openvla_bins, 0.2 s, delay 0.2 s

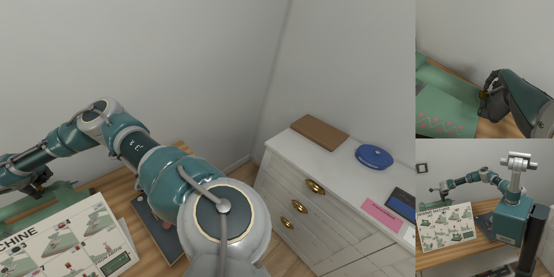R -584 180 615, 0 71 70, -53 -60 60, 13, tips 16 28 107, 21 66 109, 7 45 69, -10 42 62, -21 40 56. Base. Head -80 43. Camera 752, 0 -73 -68

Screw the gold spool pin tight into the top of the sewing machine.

128 128 128 128 128 128 2 132 133 127 125 123 126 128 128 128 128 128 128 128 128 128 128 128 128 128 128
